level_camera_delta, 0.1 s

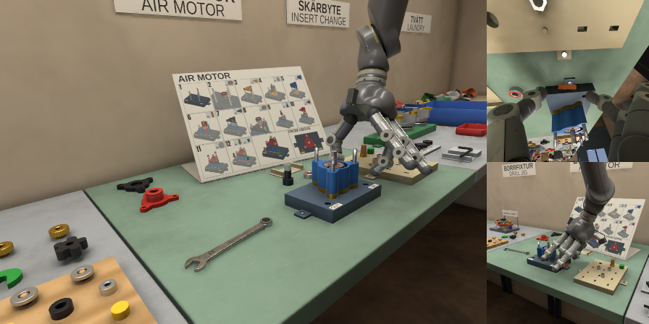R 232 204 603, -24 92 -32, 58 -12 -80, 70, tips 0 -51 176, 30 123 159, 0 43 173, -30 122 159. Base. Camera 250, -2 28 96, 100 7 0

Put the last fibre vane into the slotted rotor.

R501505498496499503484t500512486i500502499m500495492r500501498 B500500500
